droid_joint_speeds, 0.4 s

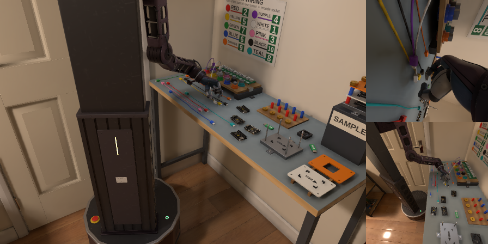R joints -6 -1 35 71 -61 -73 45, 147 -437 830, -74 -21 -64, 28 -96 0, 11, tips 14 22 91, 14 56 92, 5 36 62, -8 34 55, -18 33 50. Torso joints 887. Base. Camera -1053 -221 1446, 85 -4 -53, -4 -100 1

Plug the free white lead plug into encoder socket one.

[0.07, 0.06, 0.02, -0.23, 0.09, 0.09, 0.02, 0.86, 0.000, 0.000, 0.000, 0.000, 0.000, 0.000, 0.000, 0.000, 0.000, 0.000, 0.000, 0.000, 0.000, 0.000, 0.000, 0.000, 0.000, 0.000, 0.000]
